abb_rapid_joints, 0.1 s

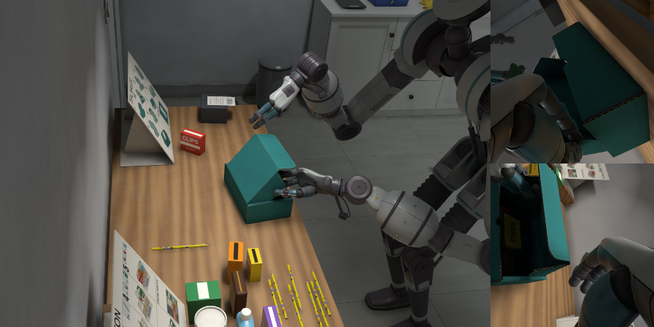R joints 48 19 -13 130 20 -88 -32, 694 -163 203, 53 -29 -79, 63 76 14, 70, tips 21 13 153, 30 103 154, 6 104 154. L joints 33 39 -32 122 -13 -21 -37, 711 126 113, 99 15 -7, -16 99 -5, 0, tips 21 -46 152, 29 -64 154, 7 -67 153. Torso joints 452. Base. Camera 1209 1432 1147, -23 -79 -56, -97 24 7
T_ROB_R: MoveAbsJ [47.7,18.8,-13.0,130.2,20.0,-87.8,-32.0], vmax, fine, tool0;
T_ROB_R: g_MoveTo 70.1;
T_ROB_R: Set_thumb [21.2,12.8,153.4];
T_ROB_R: Set_index [29.9,102.9,154.4];
T_ROB_R: Set_middle [5.6,103.6,154.1];
T_ROB_L: MoveAbsJ [33.3,38.9,-32.1,121.7,-12.9,-21.3,-36.5], vmax, fine, tool0;
T_ROB_L: g_MoveTo 0.0;
T_ROB_L: Set_thumb [21.1,-46.2,152.3];
T_ROB_L: Set_index [28.8,-63.7,153.8];
T_ROB_L: Set_middle [6.5,-67.2,153.0];
Set_torso [451.5];
Set_base [0.0,0.0,0.0];

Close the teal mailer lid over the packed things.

T_ROB_R: MoveAbsJ [53.6,15.3,-13.2,126.6,19.4,-97.6,-26.3], vmax, fine, tool0;
T_ROB_R: g_MoveTo 70.7;
T_ROB_R: Set_thumb [21.3,12.3,153.7];
T_ROB_R: Set_index [29.8,102.3,154.3];
T_ROB_R: Set_middle [5.6,103.7,154.2];
T_ROB_L: MoveAbsJ [33.6,39.0,-32.2,121.6,-12.7,-21.3,-36.5], vmax, fine, tool0;
T_ROB_L: Set_thumb [23.2,-59.4,147.4];
T_ROB_L: Set_index [29.1,-51.2,148.7];
T_ROB_L: Set_middle [6.6,-65.5,152.3];
Set_torso [450.6];
